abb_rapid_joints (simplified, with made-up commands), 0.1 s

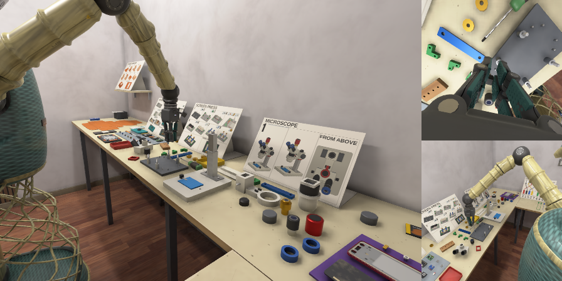R joints 129 15 38 103 -50 -51 -74, 724 -33 122, -1 1 -100, -79 -62 0, 13. Torso joints 553. Base. Camera 461 -1110 393, 40 88 -25, 91 -41 2
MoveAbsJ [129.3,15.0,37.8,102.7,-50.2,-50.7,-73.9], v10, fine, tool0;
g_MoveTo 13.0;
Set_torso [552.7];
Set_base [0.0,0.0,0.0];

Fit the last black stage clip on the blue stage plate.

MoveAbsJ [129.9,21.8,37.1,104.9,-54.0,-52.9,-87.7], v400, fine, tool0;
g_MoveTo 0.2;
Set_torso [551.5];
